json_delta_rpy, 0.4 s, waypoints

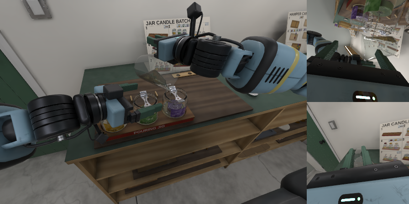R 639 -149 278, 94 34 -5, 34 -94 0, 22. L 489 -77 174, 36 -90 -25, 93 37 0, 108. Base. Head -16 42. Camera 210 -23 411, 71 -20 -68, -28 -96 0

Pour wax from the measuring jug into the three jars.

{"right": {"position": {"x": 18.7, "y": 7.1, "z": -10.0}, "rotation": {"roll": -2.5, "pitch": 6.9, "yaw": -0.1}, "grip": 0.00}, "left": {"position": {"x": 0.0, "y": 0.1, "z": 0.0}, "rotation": {"roll": 0.1, "pitch": -0.1, "yaw": 0.1}}, "base": {"forward": -0.1, "left": -0.2, "turn_left": 0.0}, "head": {"pan": 0.2, "tilt": -0.1}}
